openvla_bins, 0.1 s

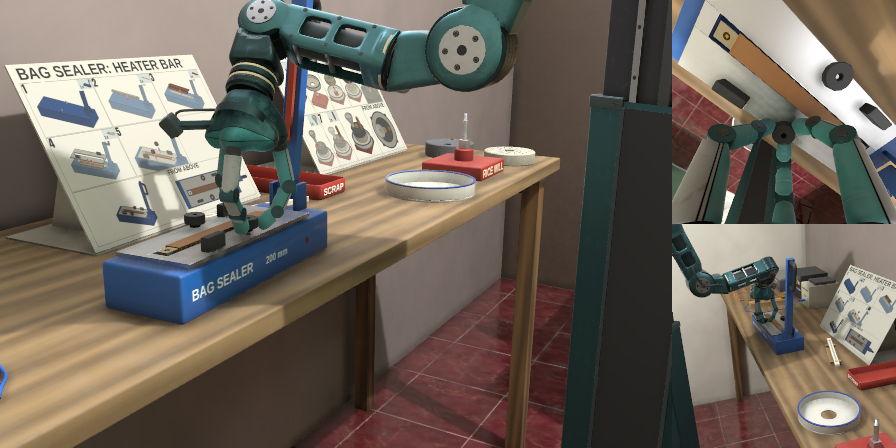R -110 -7 954, -1 96 27, 31 -25 92, 22, tips 0 -21 152, 17 10 151, -15 9 151. Base. Camera 326, 0 -97 -26

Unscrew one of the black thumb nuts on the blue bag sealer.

128 127 128 127 123 127 13 128 126 128 131 130 129 125 130 129 128 128 128
